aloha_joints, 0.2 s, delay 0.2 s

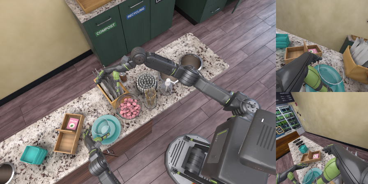R joints 93 9 -43 43 76 -66 44, 696 1 310, -2 80 -61, 100 2 0, 96, tips 15 -12 123, 21 106 124, 4 106 126, -12 107 122, -28 104 102. L joints 71 43 -55 71 -96 49 -136, 682 204 116, 13 -73 -67, -98 -18 0, 96, tips 15 12 123, 21 -102 125, 4 -106 125, -12 -107 122, -27 -101 104. Torso joints 400. Camera 346 217 1019, 25 -33 -91, -88 -47 -7
[1.240, 0.744, -0.966, 1.236, -1.681, 0.851, -2.365, 1.00, 0.015, 0.012, 0.123, 0.021, -0.102, 0.125, 0.004, -0.106, 0.125, -0.012, -0.107, 0.122, -0.027, -0.101, 0.104, 1.626, 0.157, -0.751, 0.749, 1.329, -1.146, 0.760, 1.00, 0.015, -0.012, 0.123, 0.021, 0.106, 0.124, 0.004, 0.106, 0.126, -0.012, 0.107, 0.122, -0.028, 0.104, 0.102, 0.400]

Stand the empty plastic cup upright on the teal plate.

[1.359, 0.790, -0.925, 1.205, -1.610, 1.000, -2.402, 1.00, 0.015, 0.012, 0.123, 0.021, -0.106, 0.124, 0.004, -0.107, 0.125, -0.012, -0.107, 0.122, -0.028, -0.104, 0.103, 1.626, 0.158, -0.750, 0.750, 1.329, -1.146, 0.760, 1.00, 0.015, -0.013, 0.123, 0.021, 0.106, 0.125, 0.004, 0.106, 0.126, -0.012, 0.107, 0.122, -0.028, 0.105, 0.102, 0.400]
